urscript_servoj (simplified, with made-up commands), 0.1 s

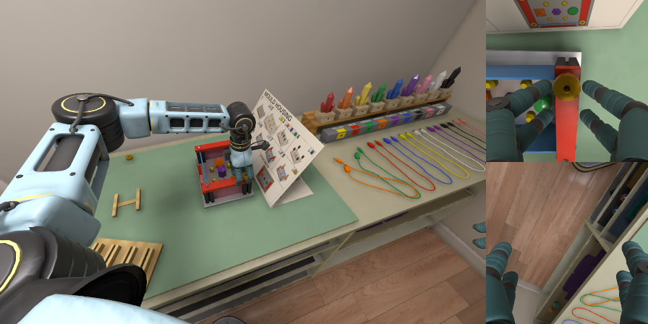R joints -25 119 31 107 116 -85 -46, 431 -340 274, 0 0 -100, 24 97 0, 112, tips 19 -66 131, 19 66 131, -19 66 131, -19 -66 131. L joints 95 50 -105 97 -88 78 -90, 496 231 116, 0 0 -100, -72 -69 1, 31, tips 18 24 131, 19 -23 131, -19 -23 131, -19 23 131. Torso joints 700. Base. Head 27 45. Camera 126 36 602, 63 32 -71, 45 -89 0
right: servoj([-0.4360, 2.0690, 0.5429, 1.8748, 2.0166, -1.4880, -0.8033])
right: rq_move(0)
right: set_thumb([0.019, -0.066, 0.131])
right: set_index([0.019, 0.066, 0.131])
right: set_middle([-0.019, 0.066, 0.131])
right: set_ring([-0.019, -0.066, 0.131])
left: servoj([1.6578, 0.8671, -1.8366, 1.6846, -1.5320, 1.3643, -1.5731])
left: rq_move(185)
left: set_thumb([0.018, 0.024, 0.131])
left: set_index([0.019, -0.023, 0.131])
left: set_middle([-0.019, -0.023, 0.131])
left: set_ring([-0.019, 0.023, 0.131])
set_torso([0.700])
set_base([0.000, 0.000, 0.0000])
set_head([0.4656, 0.7857])

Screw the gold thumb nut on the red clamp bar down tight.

right: servoj([-0.4342, 2.0694, 0.5437, 1.8742, 2.0178, -1.4902, -0.8035])
left: servoj([1.6796, 0.8596, -1.8589, 1.7160, -1.5253, 1.3525, -0.9447])
left: set_thumb([0.018, 0.023, 0.131])
left: set_index([0.019, -0.024, 0.131])
set_torso([0.699])
set_base([0.000, 0.000, 0.0001])
